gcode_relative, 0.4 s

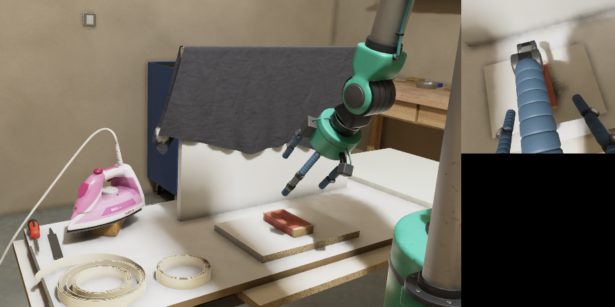R 529 -31 188, 63 0 -77, 39 -87 31, 115. Camera -378 778 566, 80 -54 -26, -55 -83 5

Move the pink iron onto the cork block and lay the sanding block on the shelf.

M2
